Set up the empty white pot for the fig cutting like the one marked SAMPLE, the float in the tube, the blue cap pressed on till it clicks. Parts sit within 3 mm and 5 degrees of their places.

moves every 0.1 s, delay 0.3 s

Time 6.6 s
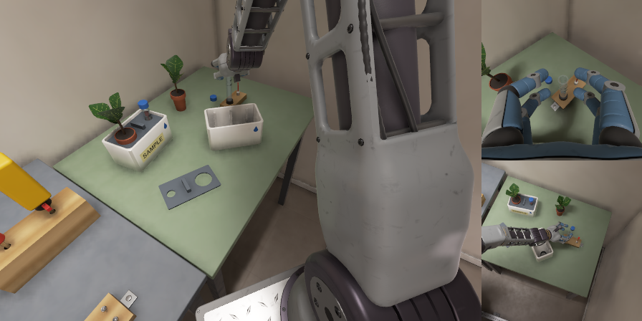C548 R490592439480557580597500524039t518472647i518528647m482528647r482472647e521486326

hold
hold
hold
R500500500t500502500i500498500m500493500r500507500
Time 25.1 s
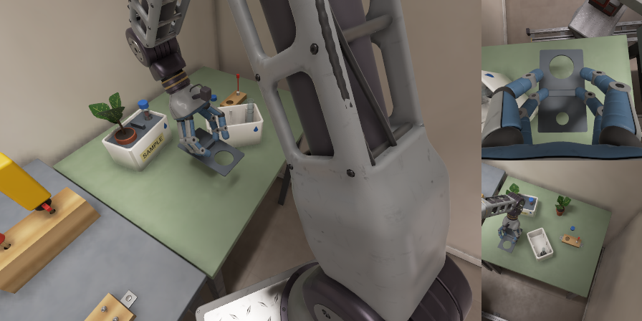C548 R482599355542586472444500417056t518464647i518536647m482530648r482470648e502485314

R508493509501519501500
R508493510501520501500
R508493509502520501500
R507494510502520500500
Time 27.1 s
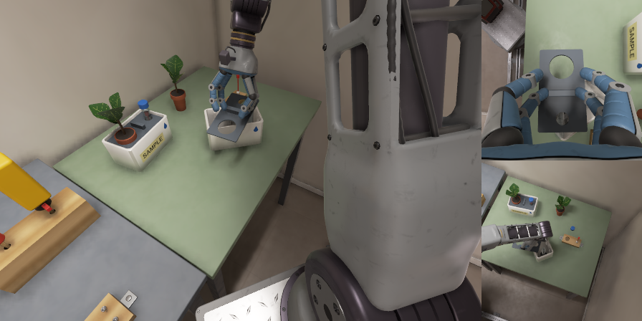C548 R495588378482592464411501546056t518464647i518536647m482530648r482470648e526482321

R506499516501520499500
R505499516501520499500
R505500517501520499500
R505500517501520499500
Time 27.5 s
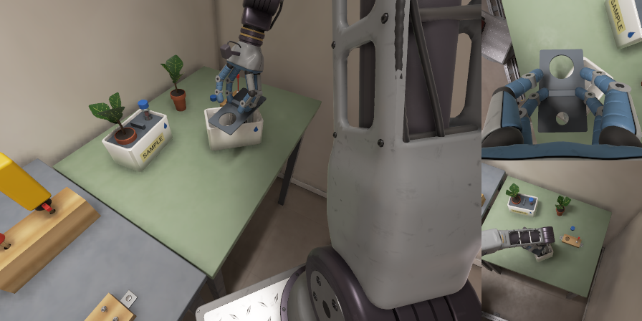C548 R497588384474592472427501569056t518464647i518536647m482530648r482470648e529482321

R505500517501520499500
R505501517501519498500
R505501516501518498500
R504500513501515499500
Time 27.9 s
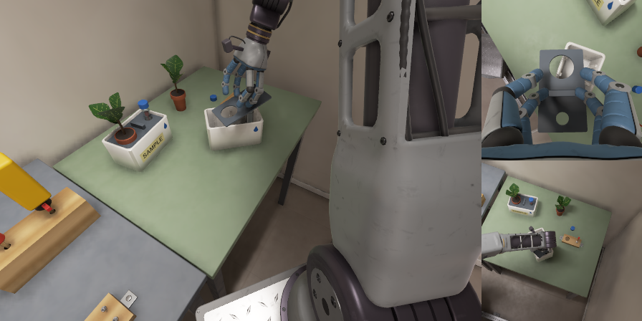C548 R499587391469593481450501587056t518464647i518536647m482530648r482470648e531482322

R503500510501511500500
R501500505501506500500
R500500502
R500499500
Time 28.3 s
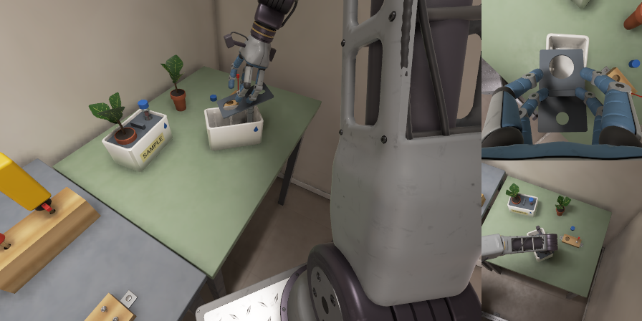C548 R501588398467594490473500596056t518464647i518536647m482530648r482470648e532482322

hold
hold
hold
hold
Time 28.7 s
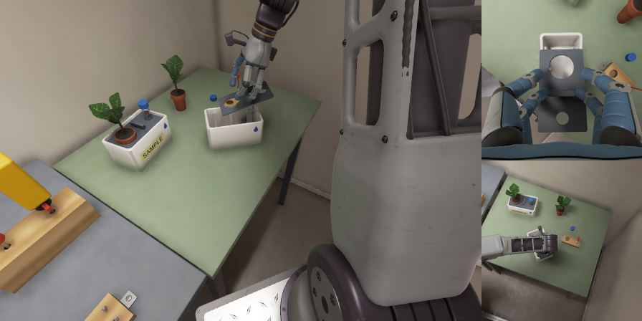C548 R501588400466594493478500598056t518464647i518536647m482530648r482470648e532482322

R488503497500501499500
R478507494
R474511494
R481513495500500499500
R489512497
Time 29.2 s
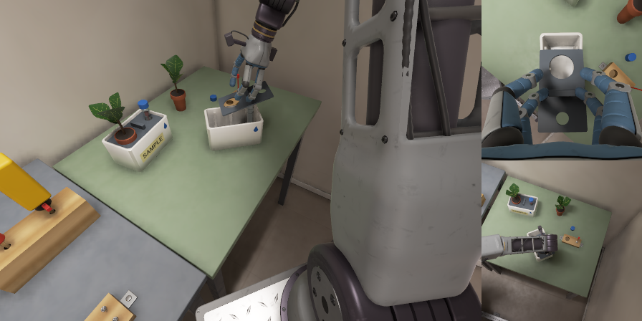C548 R500588399467594493479500598056t518464647i518536647m482530648r482470648e532482322

R497508499
R501505501
R502503501
R503501500500500501500
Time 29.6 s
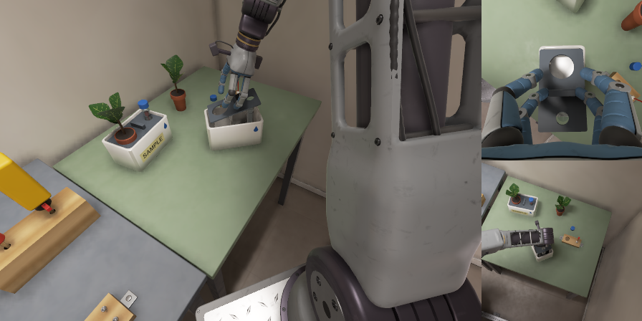C548 R492592397468595493479500598056t518464647i518536647m482530648r482470648e528483323

R504500500500500502500
R504499501499500505500
R503499501498500508500
R502498501498500511500
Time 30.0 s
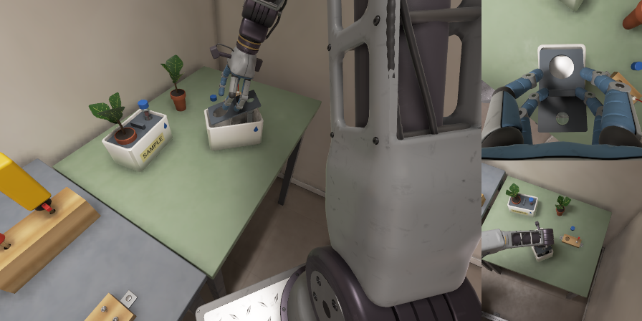C548 R493594397468594493479500598056t518464647i518536647m482530648r482470648e528483323

R501498500498500512500
R502498501498500511500
R502500501498500510500
R502501501498500508500
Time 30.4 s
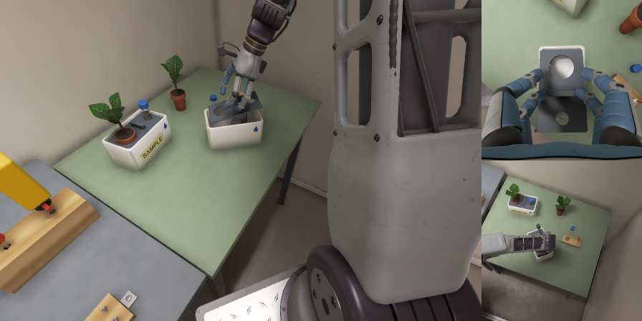C548 R494594398458590491479500598056t518464647i518536647m482530648r482470648e531484325

R501502500499500506500
R501501500
R501500500
hold
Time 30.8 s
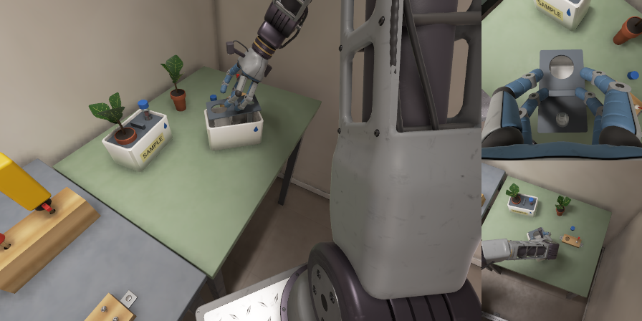C548 R494594398446583489479500598056t518464647i518536647m482530648r482470648e534486328

hold
R500506500499500501500
R501512500499500502500
R501515500499500503500
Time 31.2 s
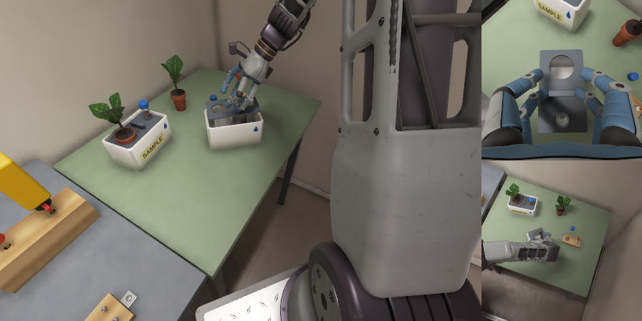C548 R494594398444582489479499598056t518464647i518536647m482530648r482470648e535486328

R501512500500500503500
R500508501
R500503500
hold
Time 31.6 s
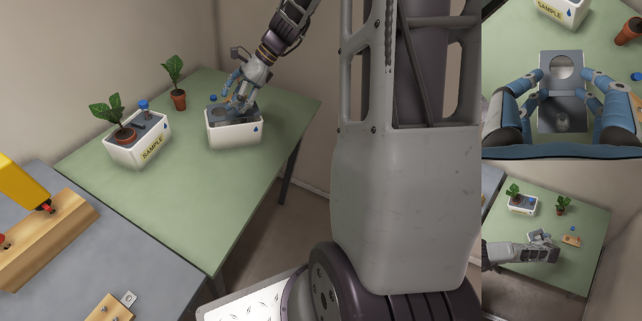C548 R494597398442581488479500598056t518464647i518536647m482530648r482470648e535488331

hold
hold
hold
hold
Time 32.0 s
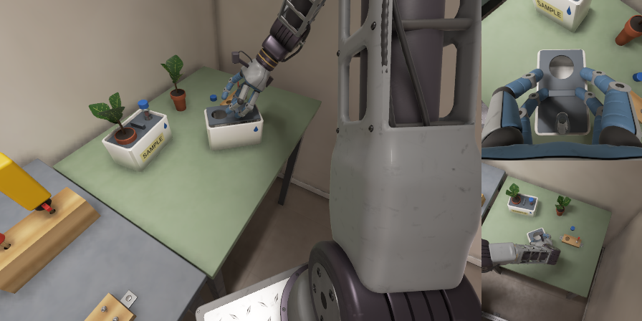C548 R494600398441580488479499598056t518464647i518536647m482530648r482470648e536489332

R501501500
R501503500500500501500
R501503501
R501503501
hold
R500502501
R499501500
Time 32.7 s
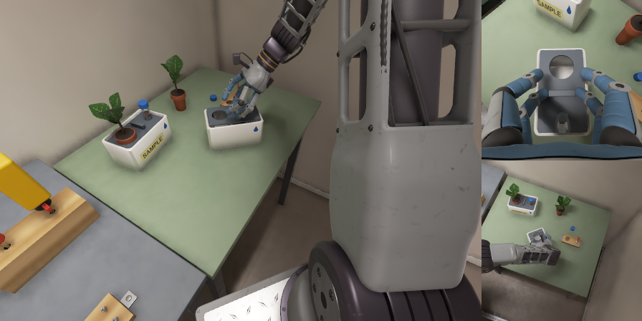C548 R495601398440579488479499598056t518464647i518536647m482530648r482470648e536490333

R498501500
R499501499
R500501499
R501501498
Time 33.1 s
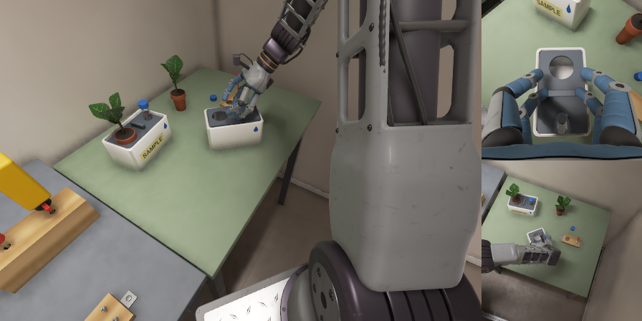C548 R494601398440579488479499598056t518464647i518536647m482530648r482470648e536490333

R501501499
R501503500
R500504501
R500504501
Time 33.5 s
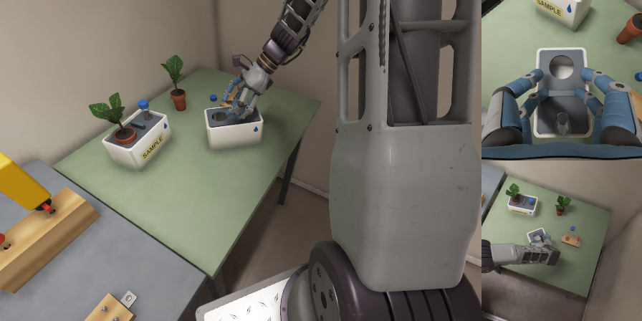C548 R494602398440579488479499598056t518464647i518536647m482530648r482470648e536490333

R500504501
R500503500
R500502500
hold
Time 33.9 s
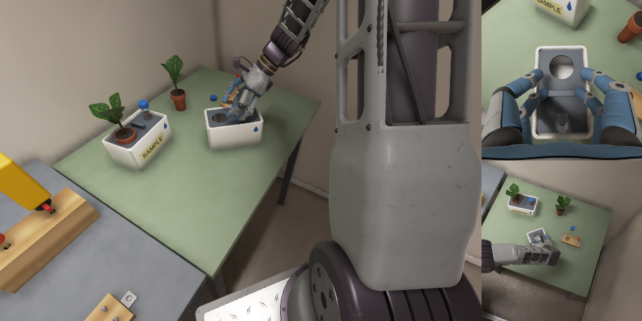C548 R495603398440579488479499598056t518464647i518536647m482530648r482470648e536491334

hold
R500500500
Rm500506500r500494500
Rm500510500r500490500
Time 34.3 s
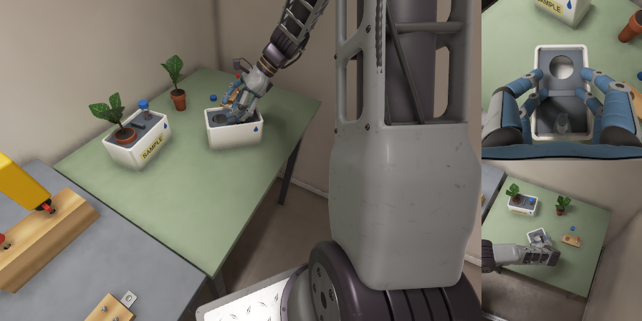C548 R495604398440579488479499598056t518464647i518536647m482530648r482470648e536491335

Rm500510500r500490500
Rm500505500r500495500
Rm500499499r500501499
Rm500497498r500504499
hold
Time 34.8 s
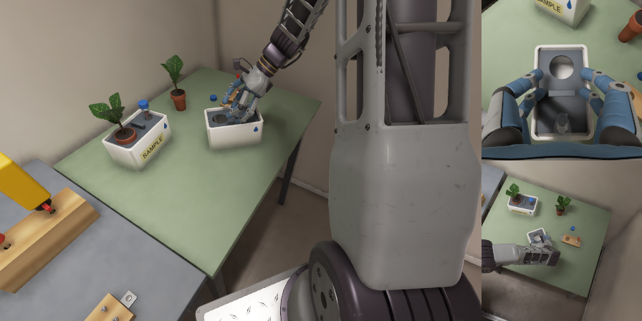C548 R495604398440579488479499598056t518464647i518536647m482538648r482461648e536491335

Rr500501500
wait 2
R500486500t500504500i500496500m500497501r500504500
R500473501500502499500t500507500i500493500m500493501r500508500
R500472507501507495500t500510500i500490500m500490501r500511500
R500484513501512491500i500489500m500489500r500507500
R500493517502515489500t500506500i500495500m500494500r500506500
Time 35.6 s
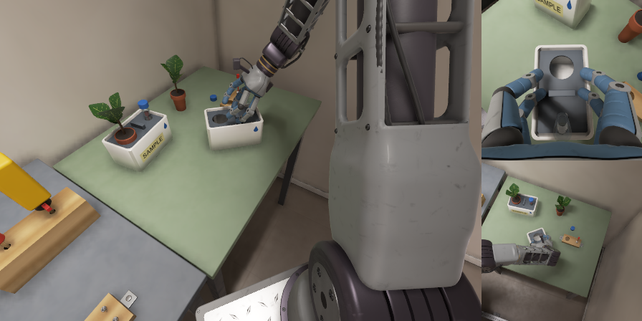C548 R495603398440579488479499598054t518465647i518536647m482535646r482465647e536491334

R501498518502517489500t500502500m500498500r500502500
R501501519503518490500t500506498i500492498m500491497r500510497
R501502519504518491500t500502500i500498500m500498500r500503500
R500502519504518492500t500503499i500496499m500496499r500504499
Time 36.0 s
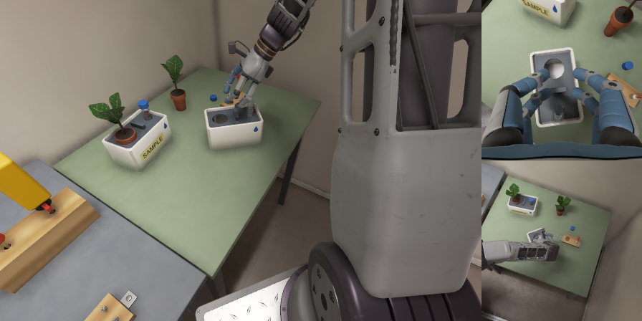C548 R495595403447585497493499600033t518475647i518525647m482524647r482474647e534486328

R501501519505519493500t500499501i500501501m500503501r500498501
R501501519506520494500
R501501519506520495500
R500502519506519496500
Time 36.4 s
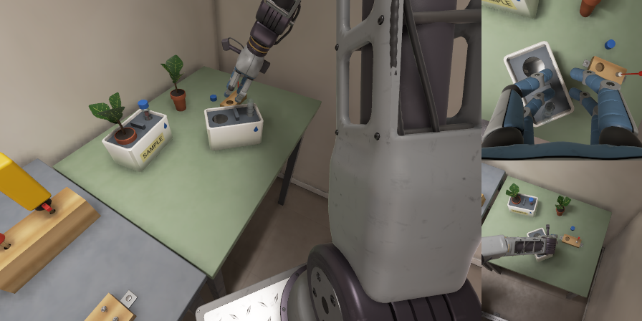C548 R496595411460591513518494598026t518479646i518521646m482520646r482480646e531484325

R501502519507519498500r500499500
R502502519508519499500
R501502520509519501500
R501502521509518502500
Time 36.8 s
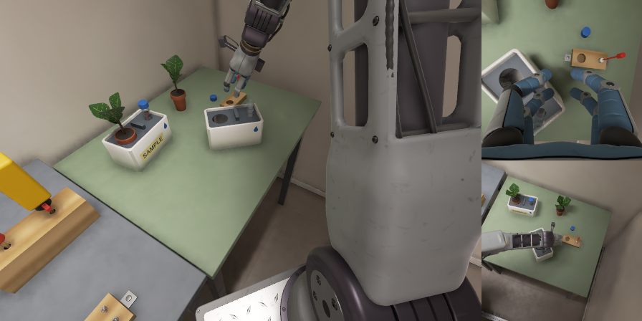C548 R496596418471592528540485590028t518478647i518522647m482522647r482479647e528484324

R502502520510518504500
R502502520510517506500
R502501520510517509500
R502502521509516510500
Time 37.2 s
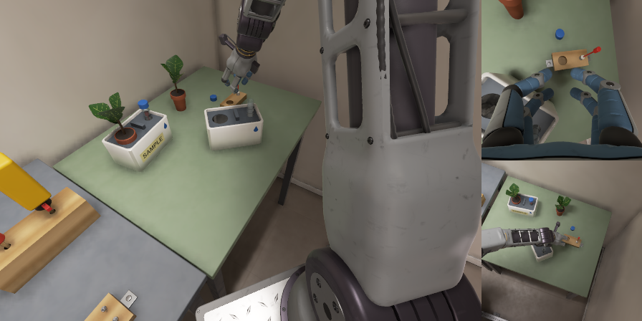C548 R497596428482587546565475572028t518478647i518522647m482522647r482478647e526485325

R502502520509514512500
R502502521509513513500
R504502520509513513500
R503501521509512514500
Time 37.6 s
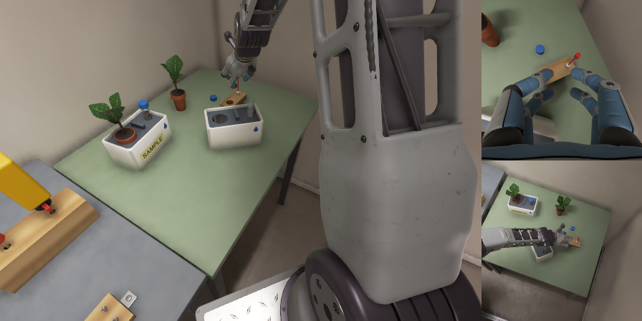C548 R498597437485578561582475551028t518478647i518522647m482522647r482478647e524487328

R503501519509511515500
R501501516507508514500
R501500512505505511500
R501500507503503506500
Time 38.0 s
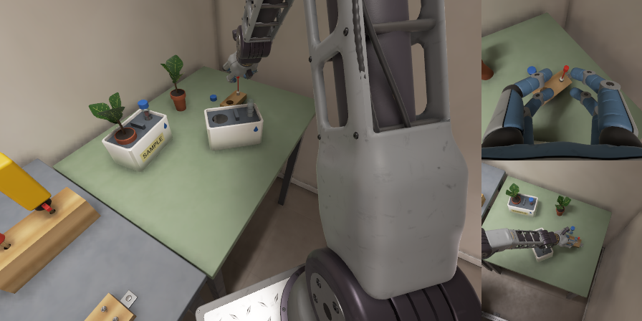C548 R499597446484566573594487533028t518478647i518522647m482522647r482478647e524490332

hold
hold
hold
hold
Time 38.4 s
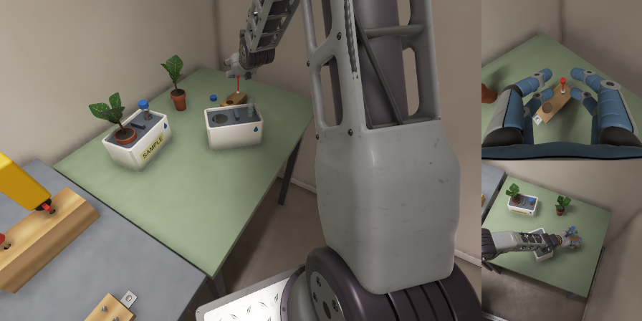C548 R499597451480558579597499525028t518478647i518522647m482522647r482478647e525493335

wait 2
R499506509
R497512518
R496517522
R496513519
R498509512
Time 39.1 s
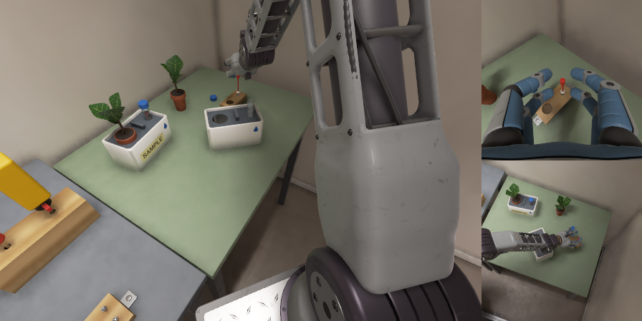C548 R499597451481558579597500524028t518478647i518522647m482522647r482478647e525494336

hold
R500500500
hold
Rt500501500i500499500m500496501r500504501
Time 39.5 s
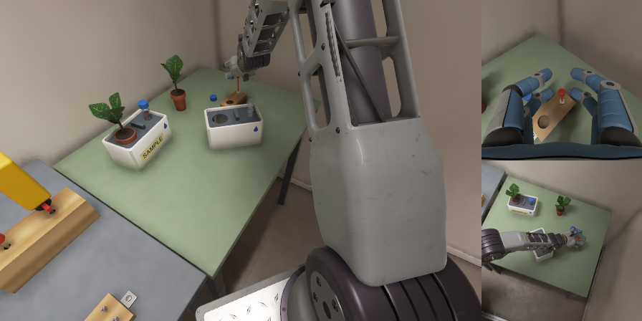C548 R497603459481558579597500524028t518478647i518522647m482522647r482478647e523501343

hold
Rm500496501r500504501
Rm500494500r500506500
Rm500494499r500506499
Rm500493499r500507499
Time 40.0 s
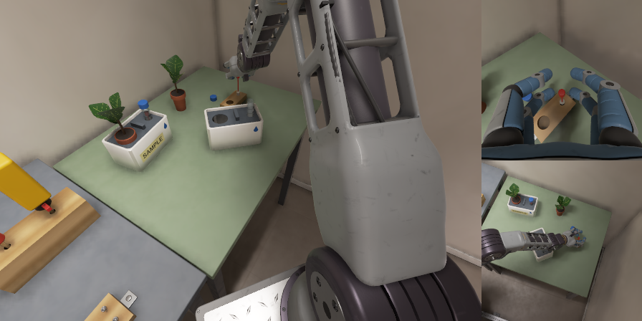C548 R497603460481558579597500524027t518478647i518521647m482520647r482479647e523501343

Rm500493499r500507499
Rm500493499r500507499
Rm500492498r500508498
Rm500492497
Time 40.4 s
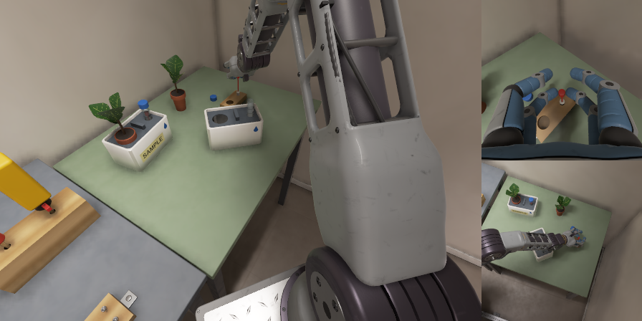C548 R497603460481558579597500524026t518479647i518521647m482513647r482487647e523501343

Rr500507497
hold
Rm500493497
R500498500
R500489500
R500479498
R502473488
R505473476500499500500
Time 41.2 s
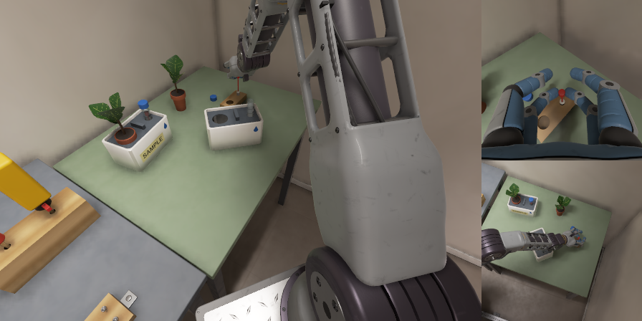C548 R497603460481558579597500524026t518479647i518521647m482512647r482488648e523501343

R507471465
R508471459500499500500
R508471456500499500500
R509472456500498500500
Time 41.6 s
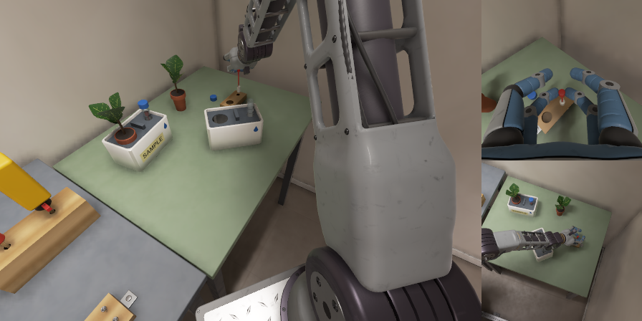C548 R498595456481558579597500524026t518479647i518521647m482512647r482488647e525494336

R509472455
R508473455499498500500
R508474455
R509475455500498500500
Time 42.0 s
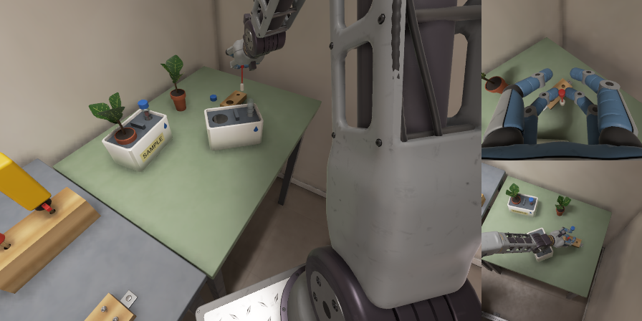C548 R502582438479557579597500526026t518479647i518521647m482512647r482488647e528481320

R508476455500498500500
R507480456500497500500
R505487464499497500500
R504494473
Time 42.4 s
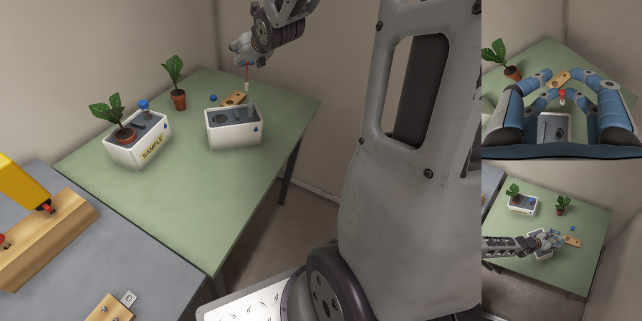C548 R505571419477557579596500528026t518479647i518521647m482512647r482488647e533471300

R501499486500499500500
R500500495500499500500
hold
hold
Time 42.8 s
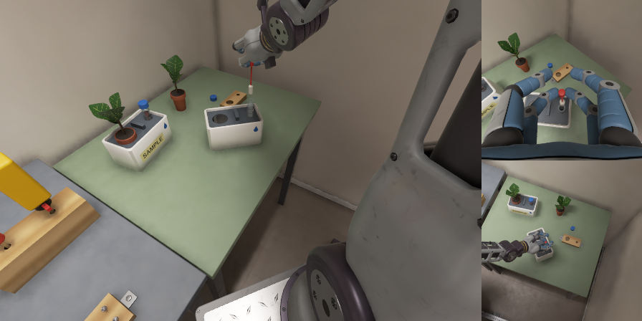C548 R507565404474558578595500532026t518479647i518521647m482512647r482488647e536466284

hold
hold
hold
R499505500
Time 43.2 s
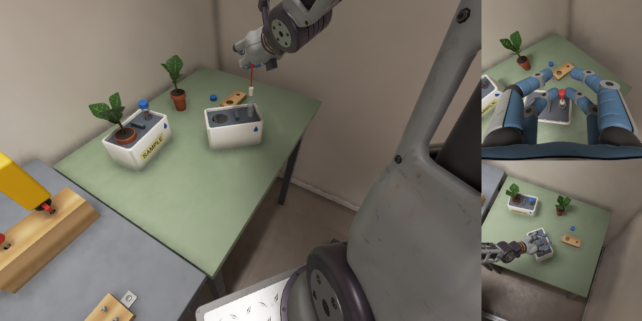C548 R507565403473558577595500532026t518479647i518521647m482512647r482488647e536466283

R499509501
R499511501
R500510500
R500509500
R500508500
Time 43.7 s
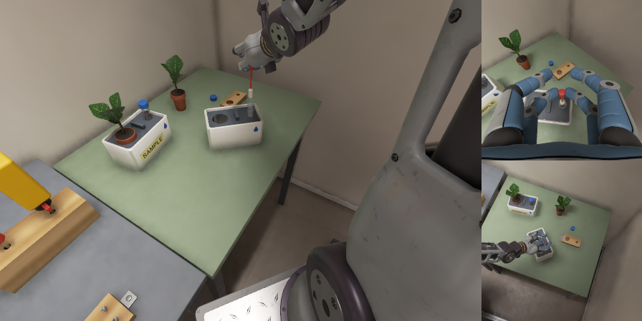C548 R507567403473557577595500532026t518479647i518521647m482512647r482488647e536466285

R500505500
hold
hold
R500512500
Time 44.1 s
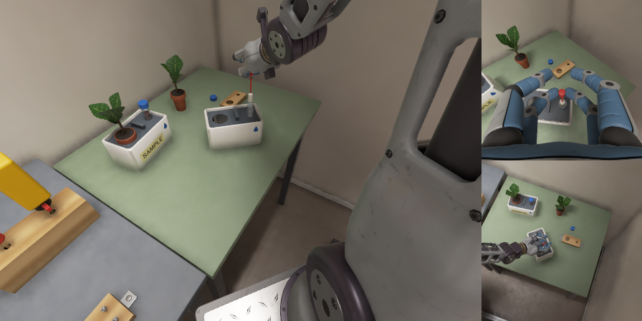C548 R507570403473557577595500532026t518479647i518521647m482512647r482488647e535467288

R500524500
R500534501
R500535501
R500534501
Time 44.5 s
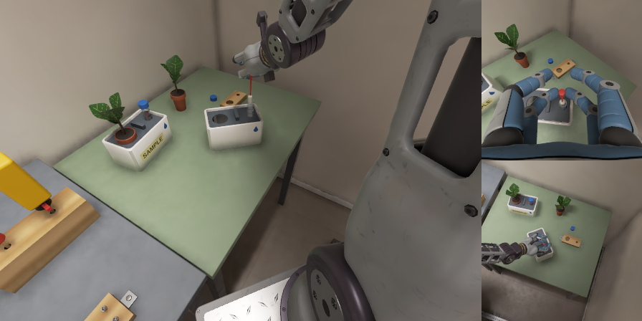C548 R507574403473558577595500532026t518479647i518521647m482512647r482488647e535467289

R500528500
R500516500
hold
hold
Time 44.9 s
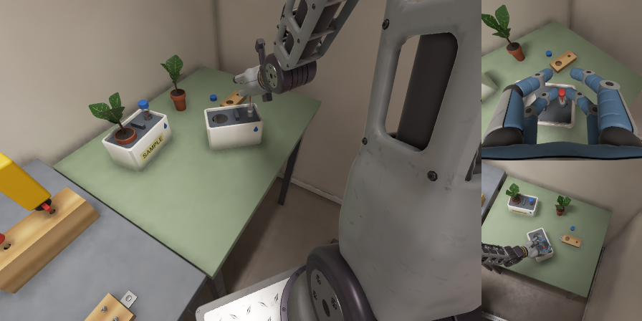C548 R507587403473558577595500532026t518479647i518521647m482512647r482488647e533471302

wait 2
Rm500504500r500496500
R500500500
Rm500504499r500496499
Rm500504499r500496499
